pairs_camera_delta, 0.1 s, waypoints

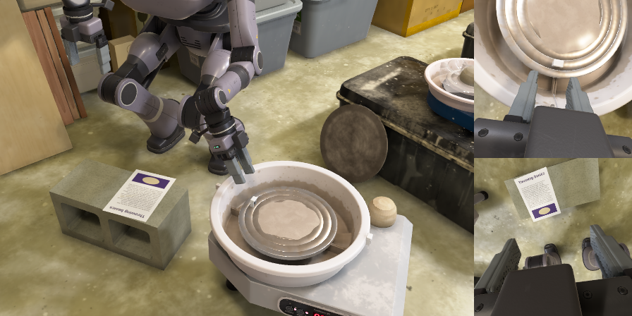R -382 -244 1245, 0 79 61, -88 -29 37, 94. L 18 41 1233, 39 86 33, -50 50 -71, 39. Camera 1216, 0 -79 -61

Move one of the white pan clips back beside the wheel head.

L: position x=-2 y=+15 z=-2 rotation rx=+1.9 ry=+2.1 rz=-0.7
